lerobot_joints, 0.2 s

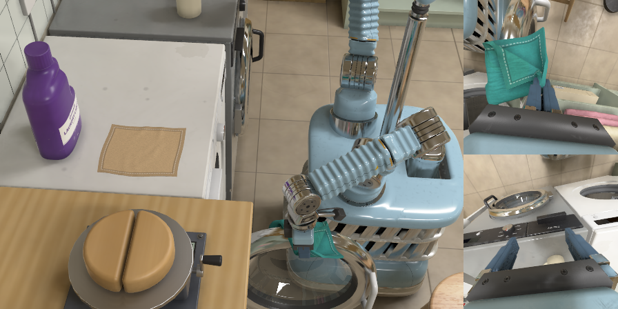R joints -79 -12 -46 80 -35 103 21, 388 -282 943, 26 0 -97, 0 100 0, 94. L joints -19 -18 -52 112 -35 77 -24, 240 514 679, -11 -1 -99, 0 100 -1, 8. Torso joints 243. Camera 354 1436 2011, 5 -68 -73, -100 -8 0
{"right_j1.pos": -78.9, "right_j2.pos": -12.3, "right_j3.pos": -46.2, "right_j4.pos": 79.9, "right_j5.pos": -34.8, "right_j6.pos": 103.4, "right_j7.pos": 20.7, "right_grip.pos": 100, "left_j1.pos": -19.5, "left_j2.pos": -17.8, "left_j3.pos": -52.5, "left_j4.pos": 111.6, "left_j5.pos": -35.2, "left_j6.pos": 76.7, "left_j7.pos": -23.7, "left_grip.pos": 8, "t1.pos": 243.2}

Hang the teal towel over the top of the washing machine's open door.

{"right_j1.pos": -78.9, "right_j2.pos": -12.3, "right_j3.pos": -46.2, "right_j4.pos": 79.9, "right_j5.pos": -34.8, "right_j6.pos": 103.4, "right_j7.pos": 20.7, "right_grip.pos": 100, "left_j1.pos": -19.5, "left_j2.pos": -17.2, "left_j3.pos": -53.9, "left_j4.pos": 112.5, "left_j5.pos": -35.3, "left_j6.pos": 74.5, "left_j7.pos": -24.1, "left_grip.pos": 5, "t1.pos": 243.2}
